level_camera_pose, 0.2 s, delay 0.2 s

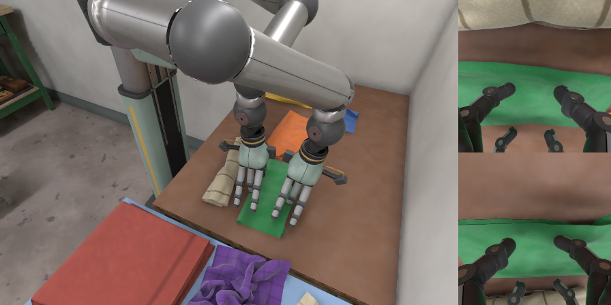R 161 589 450, -14 99 6, -40 0 -92, 44, tips 0 -31 145, 23 103 129, 0 30 147, -23 103 129. L 72 589 488, 13 99 -5, 41 0 91, 44, tips 0 32 145, 23 -100 131, 0 -30 146, -23 -101 131. Base. Camera 1429, -1 70 71, 100 2 0
R540647362486599506460500408044t500500500i500500500m500500500r500500500 L518647372513599495541500591044t500500500i500500500m500500500r500500500 B500500500

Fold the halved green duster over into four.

R540651363486599506460500408043i500499500 L518651372513599495541500591045i500497497r500498498
